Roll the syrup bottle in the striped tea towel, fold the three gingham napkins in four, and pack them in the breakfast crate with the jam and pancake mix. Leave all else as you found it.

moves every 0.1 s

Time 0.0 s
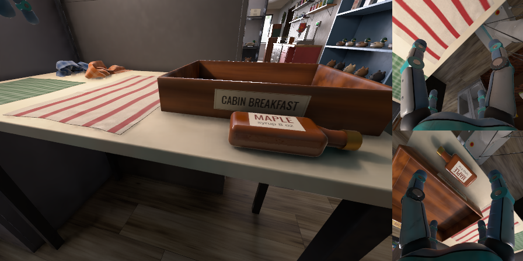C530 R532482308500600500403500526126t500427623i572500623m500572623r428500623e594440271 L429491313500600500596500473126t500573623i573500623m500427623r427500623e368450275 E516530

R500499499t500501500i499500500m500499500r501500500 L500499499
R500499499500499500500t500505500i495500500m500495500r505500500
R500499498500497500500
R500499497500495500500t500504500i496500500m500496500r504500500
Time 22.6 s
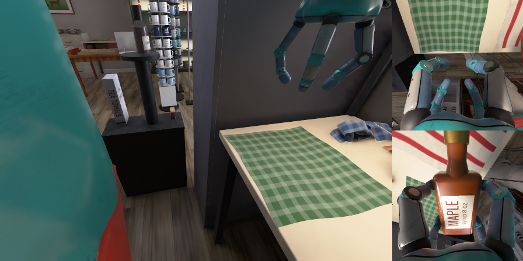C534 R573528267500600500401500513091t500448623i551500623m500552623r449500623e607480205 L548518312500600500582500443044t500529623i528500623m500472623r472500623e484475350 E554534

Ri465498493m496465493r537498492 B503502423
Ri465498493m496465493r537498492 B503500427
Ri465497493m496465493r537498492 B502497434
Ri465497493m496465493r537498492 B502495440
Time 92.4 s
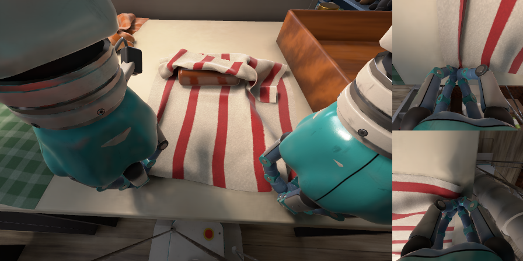C555 R531548262500600495426496433000t500497622i506500625m500503626r490500618e601500283 L486548266499600495575504567000t500506616i507500621m500494625r496500626e421483302 E503554

R498500501 Lt500492495i473500479m500538471r539500470
Li473500479m500538472
Lt500508507i504500502m500504498r503500499
Lt500507506
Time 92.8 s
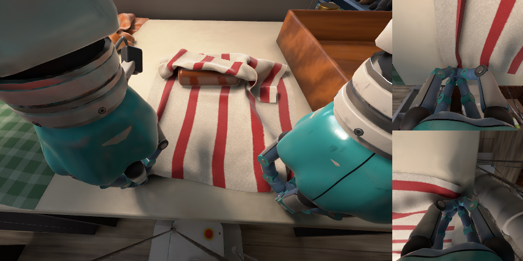C555 R531548262500600495426496433000t500497622i506500625m500503626r490500618e601500283 L486548267499600495574504567002t500508619i506500621m500493627r496500627e421483302 E503554

R500500500 Lt500505505
Lt500499502
Lt500497501
Lt500496500
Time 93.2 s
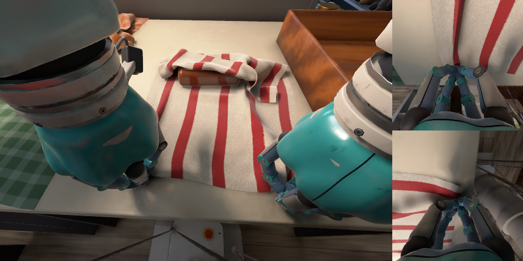C555 R531548262500600495426496433000t500497622i506500625m500503626r490500618e601500283 L486548267500600495575504567005t500510623i510500623m500492627r496500627e421483302 E503554

R500498500 L500500500t500495500
R500496501 L500498500t500494499
R500493501 L500495500
R500490501 L501492500t500493499
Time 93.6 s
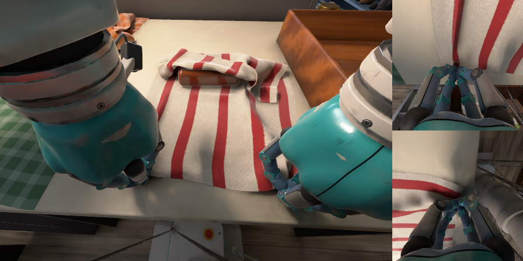C555 R531546262500600495426496433000t500497622i506500625m500503626r490500618e601499283 L486547267499600495574504567003t500508624i510500623m500492627r495500627e422482302 E503554

R500490501 L501490501t500493499r504500498
R500490501 L500490501t500492499
R501490501 L500490501t500492497i498500499m500510496r508500496
R501490501 L501490501t500485491i485500492m500524489r524500488
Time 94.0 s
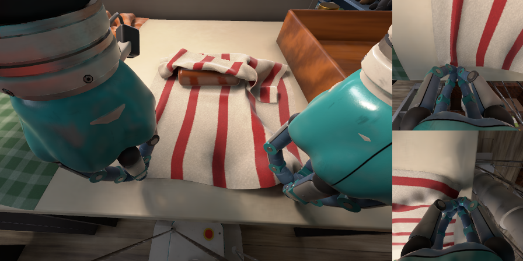C555 R531542263500600495426496433000t500497622i506500625m500503626r490500618e600497284 L486543267499600495574504567000t500506626i510500623m500493626r494500628e422480302 E503554

R500492501 L501492501t500477484i474500483m500536479r537500476
R499494501 L500494500t500483489i482500489m500524482r525500481
L500496500t500487492i488500493m500519485r519500484
R500498499 Lt500493495i495500497m500511490r512500490
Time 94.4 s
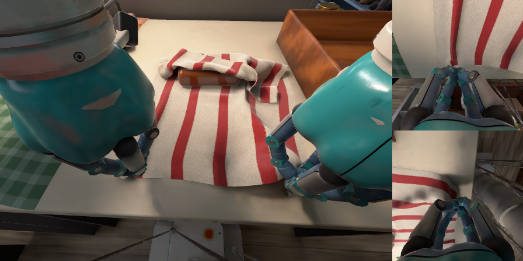C555 R531540263500600495426497433000t500497622i506500625m500503626r490500618e600496285 L486541268499600495574504567000t500505624i506500621m500494626r494500627e422478303 E503554

Lt500496497i500500499m500506495r507500494
Lt500495496i499500499m500507495r508500494
Lt500496497i499500500r503500498
Lt500506501i508500504m500497500r494500501
Lt500527506i533500508m500477505r463500506
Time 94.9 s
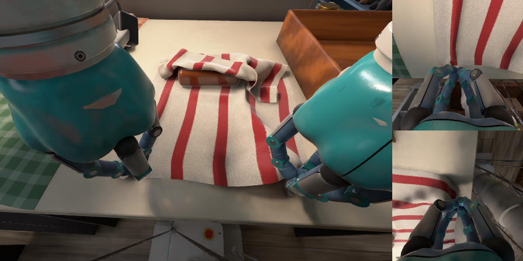C555 R531540263500600495426496433000t500497622i506500625m500503626r490500618e600496285 L486541268499600495574504567002t500508624i511500624m500493624r490500626e422478303 E503554

Lt500553504i565500501m500446504r431500496
Lt500558499i578500485m500443501r421500483
Lt500538496i560500480m500451494r447500483
Lt500522493r471500484
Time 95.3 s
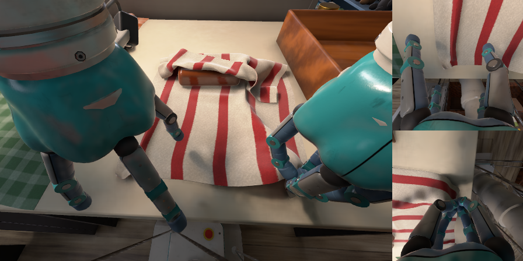C555 R531540263500600495426496433000t500497622i506500625m500503626r490500618e600496285 L486541268499600495574504567117t500566626i587500616m500435627r415500617e422478303 E503554

Lt500510496
Li505500495r495500496
Lt500497500i503500497m500503499r494500495
L500499499500501500500t500487500m500512499
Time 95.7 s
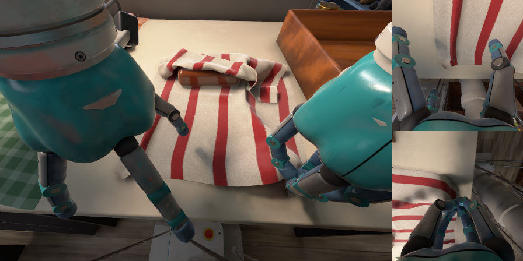C555 R531540263500600495426496433000t500497622i506500625m500503626r490500618e600496285 L486541268499600495574504567126t500571624i595500609m500430624r407500611e422478303 E503554

L500499499500502500500
L500500500501503500500t500490499m500510499
L500500500501504500500t500493499m500510499
L500500500500505500500t500495500m500512500
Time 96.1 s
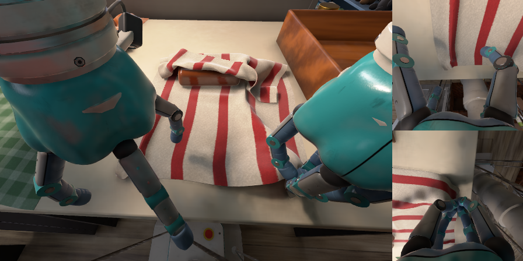C555 R531540263500600495426496433000t500497622i506500625m500503626r490500618e600496285 L486542268499600495578504563100t500557623i596500609m500444623r404500609e422478303 E503554

L501500500500506500500t500495500m500512500
L500500500501508499500t500494500m500513500
L500500500501508499500t500493500m500512500
L500500500500508500500t500492500m500512500
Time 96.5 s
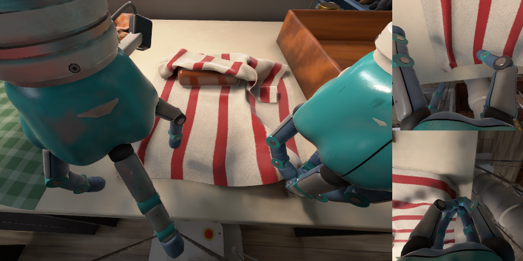C555 R531540263500600495426496433000t500497622i506500625m500503626r490500618e600496285 L487542268499600496584503554078t500550623i596500609m500458623r404500609e422478303 E503554

L501501501500509500500t500492500m500511500
L500501501501509500500t500492500m500505500
L500501500501508500500t500492500m500504500
L500500500501508500500t500491500m500501500
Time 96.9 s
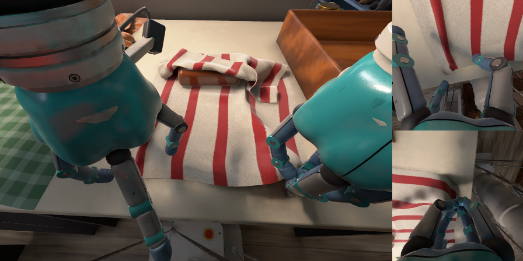C555 R531540263500600495426496433000t500497622i506500625m500503626r490500618e600496285 L487543269499600497590502542061t500540623i596500609m500465623r404500609e423477303 E503554

L501500501500509499500t500495499i499500501m500511498
L501500500500509499500t500498500i501500500m500501500
L500500500501508500500t500496499m500505499
L500500500501508500500t500487497i497500503m500514495r502500501
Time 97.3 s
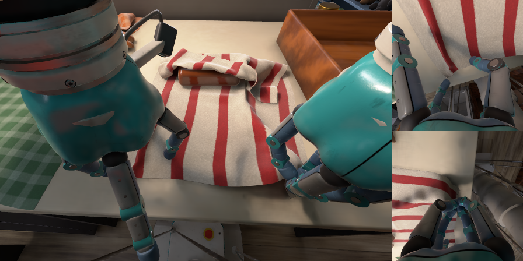C555 R531540263500600495426496433000t500497622i506500625m500503626r490500618e600496285 L487544269499600498595502530051t500535623i596500609m500470622r404500609e424476303 E503554

L500501500501509500500t500499500i499500500m500499500r500500499
L500501501500509500500t500500501i501500499m500495501r499500499e502495501
L500500500500508499500m500490503
L500500500501508499500i503500497
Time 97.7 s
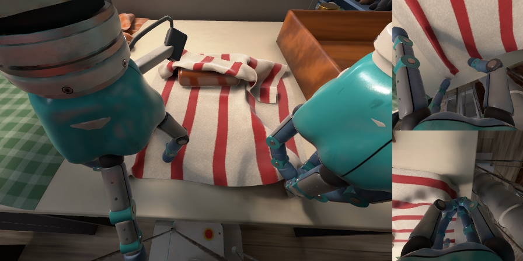C555 R531540263500600495426496433000t500497622i506500625m500503626r490500618e600496285 L487545270500600499598501518050t500533623i594500610m500469623r403500608e424475304 E503554

L500501500501509500500
L501501501500509500500
L501500501500508500500i502500498
L500500500501507500500
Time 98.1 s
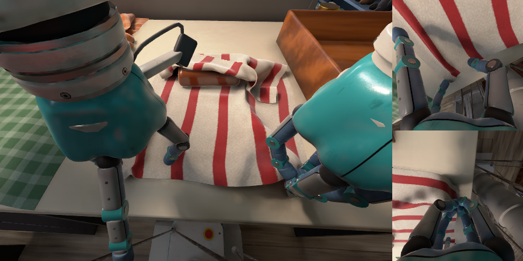C555 R531540263500600495426496433000t500497622i506500625m500503626r490500618e600496285 L487545270499600499600501505051t500533623i594500611m500468623r403500608e425474304 E503554

L500500500501507499500i502500498
L500500500500506499500
L500500500500505500500
L500499499500503500500i502500498
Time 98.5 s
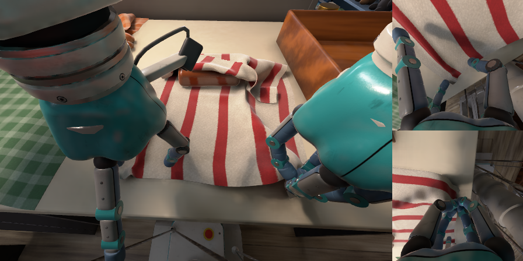C555 R531540263500600495426496433000t500497622i506500625m500503626r490500618e600496285 L487546271500600500600500497051t500533623i593500611m500468623r403500608e425474304 E503554

L500499499500502500500
Li502500498
Li502500498
hold
Li502500498
Li502500498
L501501499
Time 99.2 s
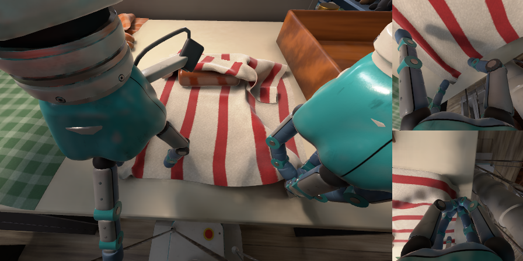C555 R531540263500600495426496433000t500497622i506500625m500503626r490500618e600496285 L487546271500600500600500496051t500533623i591500613m500468623r403500608e425474304 E503554

L502503499
L502504499
L501504500i504500497
L501504500
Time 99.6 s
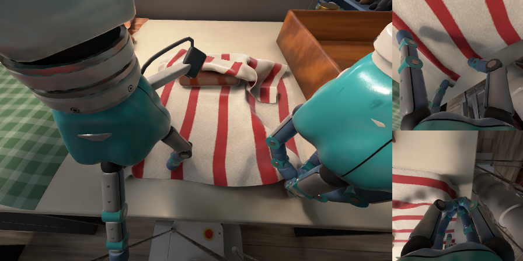C555 R531540263500600495426496433000t500497622i506500625m500503626r490500618e600496285 L488548271500600500600500496051t500533623i590500614m500468623r403500608e425475304 E503554

L502503499501501500500
L501502499i503500497
L500500500500500500500i503500497
Li503500497
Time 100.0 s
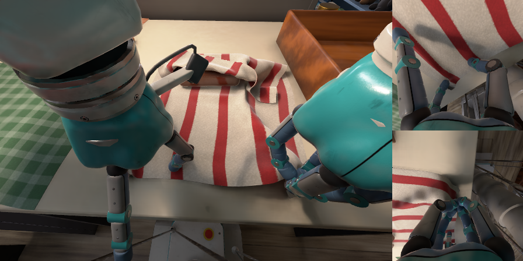C555 R531540263500600495426496433000t500497622i506500625m500503626r490500618e600496285 L488549271500600500600500495052t500533623i593500612m500468623r403500608e426476304 E503554

Li502500498
hold
L500500499
Li502500498
L500501499i504500496
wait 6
Lt500496500m500504500
L501501499
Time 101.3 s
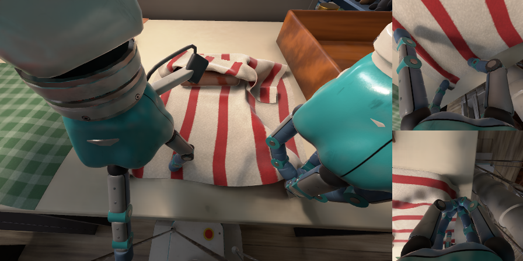C555 R531540263500600495426496433000t500497622i506500625m500503626r490500618e600496285 L488549271500600500600500495051t500532623i592500612m500468623r403500608e426476304 E503554

L502501499t500496500m500505500
Lt500496500m500504500
L502501499t500496500m500504500
L502501499t500496500m500504500
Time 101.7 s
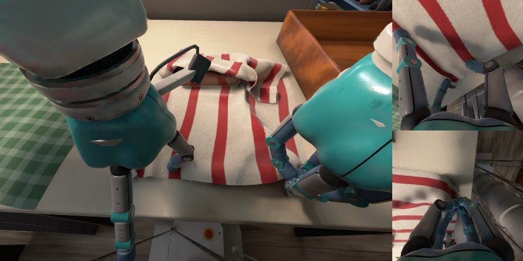C555 R531540263500600495426496433000t500497622i506500625m500503626r490500618e600496285 L489549270500600500600500495042t500527623i592500612m500472623r403500608e427476304 E503554

L502501499t500496500m500504500
L502500499t500496501m500504501
L502501500t500496501
L502501500t500496500m500504500
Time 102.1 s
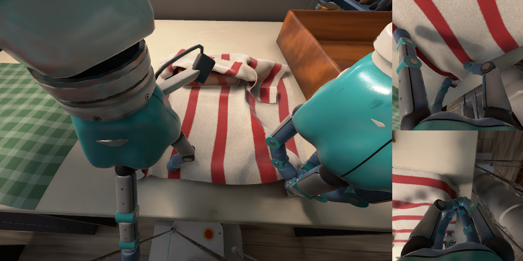C555 R531540263500600495426496433000t500497622i506500625m500503626r490500618e600496285 L490549270500600500600500495033t500522623i592500612m500476623r403500608e428476304 E503554

L502501499t500495500m500505500
L502501499t500495500m500505500
Lm500504500
L501501499t500496500m500504500
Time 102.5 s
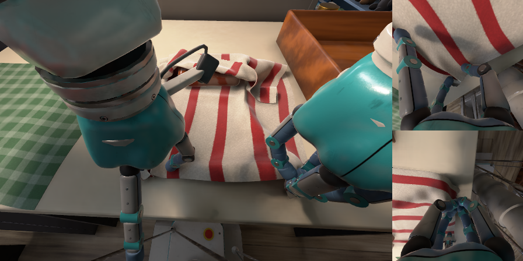C555 R531540263500600495426496433000t500497622i506500625m500503626r490500618e600496285 L491549270500600500600500495023t500517623i592500612m500481623r403500608e428477304 E503554

L502501499t500495500m500504500
L502501499m500504500
L502501500t500496500m500504500
Lt500496500m500504500
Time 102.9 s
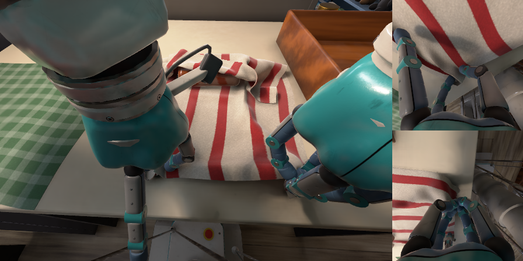C555 R531540263500600495426496433000t500497622i506500625m500503626r490500618e600496285 L492549270500600500600500495014t500512623i592500612m500485623r403500608e429477304 E503554

L501501499t500496500m500504500
L502501499t500496500m500504500
Lt500496500m500504500
Lt500496500m500504500
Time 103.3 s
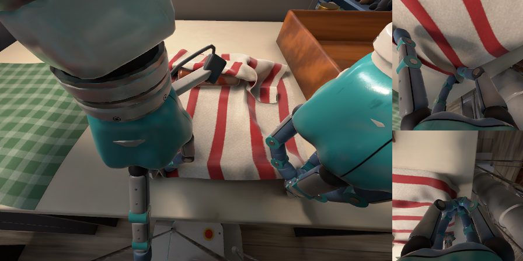C555 R531540263500600495426496433000t500497622i506500625m500503626r490500618e600496285 L493549270500600500600500495005t500508623i592500612m500489623r403500608e430477304 E503554

Lt500496500m500504500
Lt500501500m500504500
L499501499m500505500
Lm500505500
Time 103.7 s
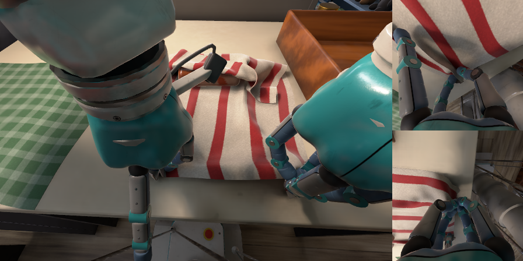C555 R531540263500600495426496433000t500497622i506500625m500503626r490500618e600496285 L493549270500600500600500495003t500508623i592500612m500492623r403500608e430477304 E503554

Lm500505500
Lt500495498m500506497r501500501
Lt500486492i502500498m500517488r504500503
Lt500478486i499500501m500527478r505500504
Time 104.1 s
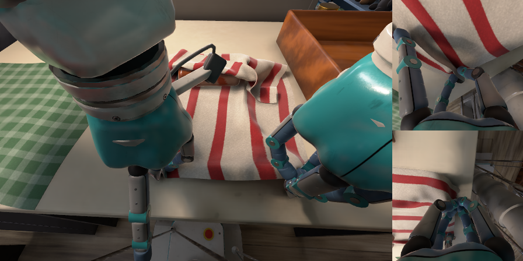C555 R531540263500600495426496433000t500497622i506500625m500503626r490500618e600496285 L493549270500600500600500495001t500509623i592500612m500494623r406500610e430477304 E503554

Lt500476484i497500503m500530475r505500504
Li496500503r505500504
Li496500503r505500504
Li496500503r505500504
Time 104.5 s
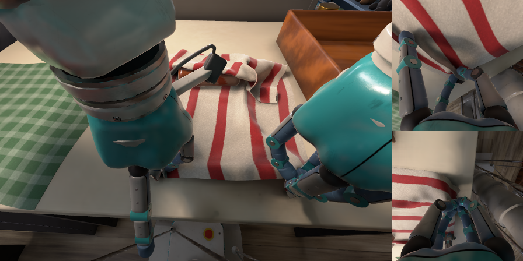C555 R531540263500600495426496433000t500497622i506500625m500503626r490500618e600496285 L493549270500600500600500495001t500508623i588500616m500494623r411500614e430477304 E503554

Li496500503r506500504
Li498500502r506500504
Lr506500504
Lr505500503
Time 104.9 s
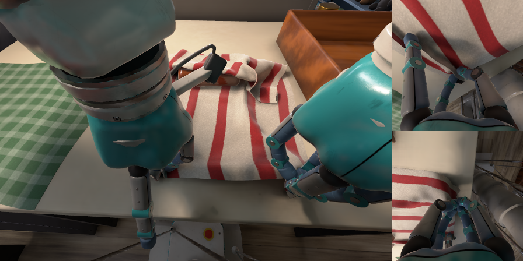C555 R531540263500600495426496433000t500497622i506500625m500503626r490500618e600496285 L493549270500600500600500495001t500508623i584500618m500494623r417500619e430477304 E503554

hold
Lr501500501
L500500500r501500500
L499498500
L499495500r499500499
L499492499r501500500
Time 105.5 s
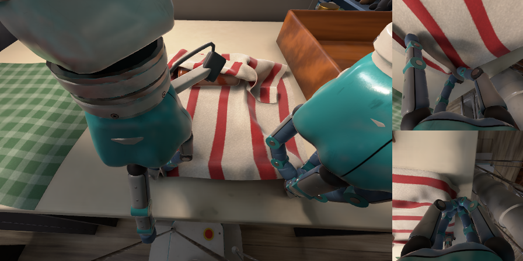C555 R531540263500600495426496433000t500497622i506500625m500503626r490500618e600496285 L492548270500600500600500495000t500508623i583500619m500494623r420500620e430476304 E503554

L499489499r503500501
L499488500
L499489500r504500502
L499489500r502500501
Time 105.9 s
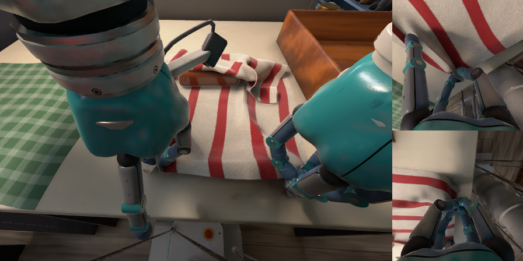C555 R531540263500600495426496433000t500497622i506500625m500503626r490500618e600496285 L492544271500600500600500495000t500508623i583500619m500494623r423500621e429473304 E503554

L499489500
L499491500
L500494499
L500497499
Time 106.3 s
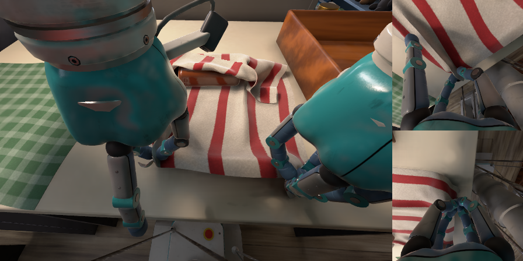C555 R531540263500600495426496433000t500497622i506500625m500503626r490500618e600496285 L492541271500600500600500496000t500508623i583500619m500494623r424500622e429471305 E503554

hold
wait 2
R500497500 L500497500
R500495502501500500500 L500495501
R500493503 L500493502501500500500
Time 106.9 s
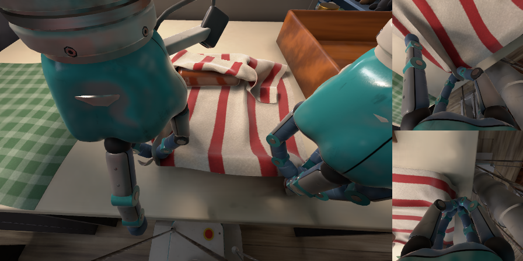C555 R531540264500600495426497433000t500497622i506500625m500503626r490500618e600495285 L492540271500600500600500495000t500508623i583500619m500494623r425500622e429471305 E503554

R500491503 L500491503
R500489504501500500500 L500490504501500500500
R500487506502500500500e500484507 L500489505502500500500
R500486507e501477509 L500487505
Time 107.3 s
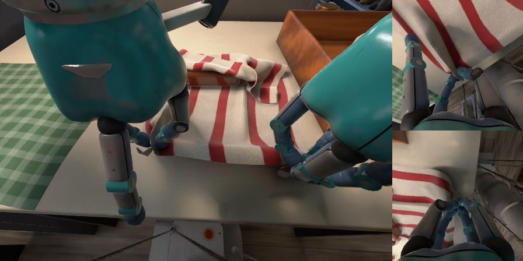C555 R531536266500600497426498433000t500497622i506500625m500503626r490500618e600491287 L492536273500600502600500495000t500508623i583500619m500494623r425500622e428468305 E503554

R500485509502500500500e501479508 L500486507501500500500
R501484510502501500500e501484505 L500485509502500500500
R500483511502501500500 L500484510502500500500
R500482513502500500500 L500482511502500500500
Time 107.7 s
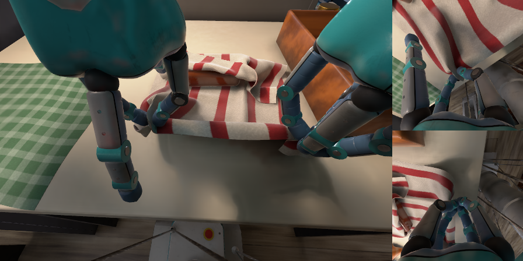C555 R531529270500600499425500433000t500497622i506500625m500503626r490500618e600483290 L492531277500600504600500495000t500508623i583500619m500494623r425500622e427463305 E503554

R500481515 L500482513
R501481517501500500500 L501482514
R501481518502500500500 L501482516501501500500
R501481519 L501482517
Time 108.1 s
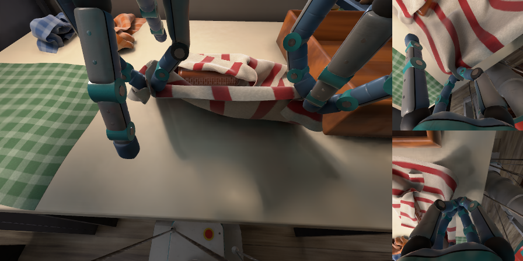C555 R531522278500600502426501433000t500497622i506500625m500503626r490500618e602477291 L492523284500600506600500495000t500508623i583500619m500494623r425500622e424457305 E503554

R500482520501500500500 L500483517
R500484521501500500500 L500484518
R500485521 L501486519501500500500
R501487521501500500500 L501488519
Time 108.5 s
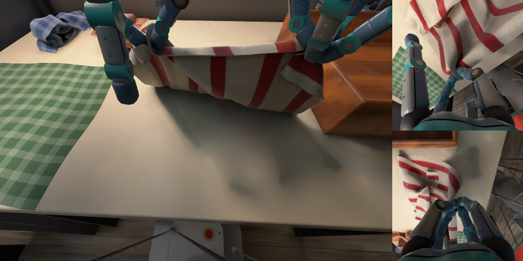C555 R531515287500600503426502433000t500497622i506500625m500503626r490500618e603472292 L492517292500600507600501495000t500508623i583500619m500494623r425500622e422453304 E503554

R501489522 L500490519500500500500
R501491523 L500491521498500500500
R500491523 L501492522
R501491524499500500500 L501492522498500500500
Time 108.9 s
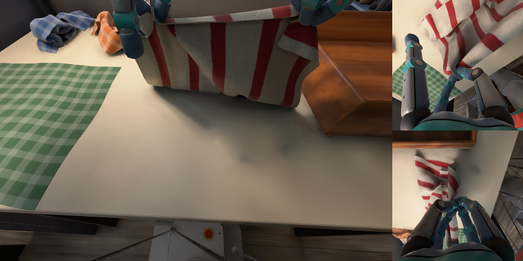C555 R532511297500600503426502433000t500497622i506500625m500503626r490500618e603468292 L493514301500600505600501495000t500508623i583500619m500494623r425500622e420452304 E503554

R501492524 L500492522498500500500
R501493525499500500500 L500494523498500500500
R500494525 L500495523498500499500
R501496525499500500500 L501496522498500499500
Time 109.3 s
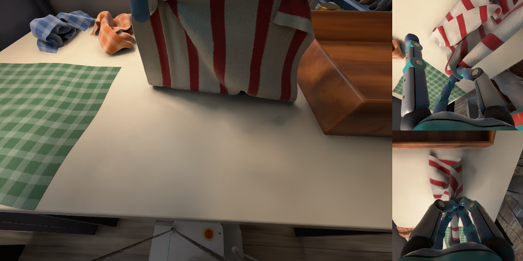C555 R532508308500600501426501433000t500497622i506500625m500503626r490500618e602467293 L493512311500600501600500495000t500508623i583500619m500494623r425500622e420452304 E503554

R501497524 L500497522498500500500
R501499524499500500500 L501499522498500500500
R501501525498500500500 L501501523497500500500
R501504525497500501500 L501503523497500500500
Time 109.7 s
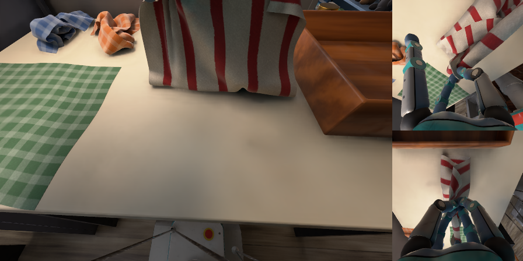C555 R532509319500600498426499433000t500497622i506500625m500503626r490500618e599466294 L493512321500600497600500495000t500508623i583500619m500494623r425500622e422454304 E503554

R501506525497500501500 L500505523497500500500
R502508524498501500500 L501507522497500500500
R501508523498500500500 L501508521497500500500
R501509522498500500500 L500508520497500500500
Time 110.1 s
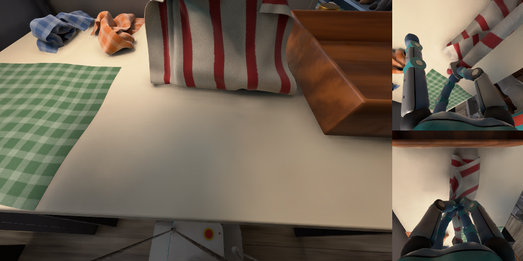C555 R533512330500600494426495433000t500497622i506500625m500503626r490500618e594467295 L494515331500600491600500495000t500508623i583500619m500494623r425500622e427457305 E503554

R501510521498500500500 L500508519497500500500
R501512520498500500500 L500510518497500500500
R501513520498500500500 L500513517498500500500
R501516519498500500500 L500516517498500500500
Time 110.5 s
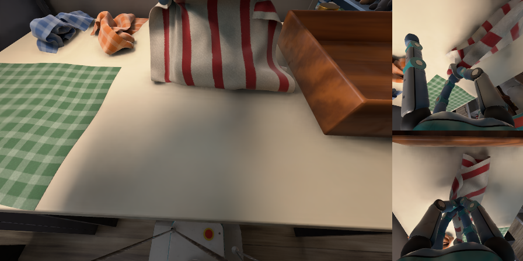C555 R533518339500599490426493433000t500497622i506500625m500503626r490500618e588469297 L494521339499599487600500495000t500508623i583500619m500494623r425500622e433461306 E503554

R500518517498500500500 L500517516497500500500
R501520515498500500500 L500518514497500501500
R501520513498500500500 L500518512498500501500
R501519510 L500517509498500500500
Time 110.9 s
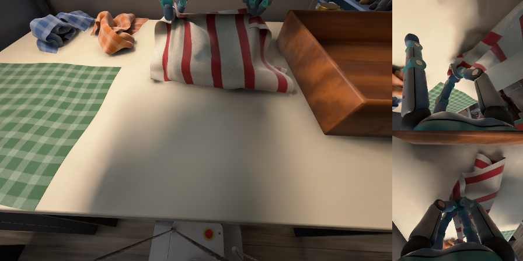C555 R533527346499599486426490434000t500497622i506500625m500503626r490500618e580473297 L494529345499598482600501495000t500508623i583500619m500494623r425500622e442466305 E503554

R500517507499501500500 L500516506498500500500
R500516505 L500515504498500500500
R501515504499500500500 L500514504498500500500
R501513503 L500512503
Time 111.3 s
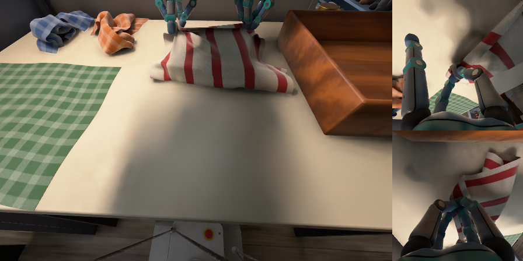C555 R534534349499599484426489434000t500497622i506500625m500503626r490500618e574476297 L494536348499598478600500495000t500508623i583500619m500494623r425500622e449471303 E503554

R500512502 L500511502499500500500
R500510501 L500509501
R500508500500500500500 L500507500499500500500
R500506500 L500505500
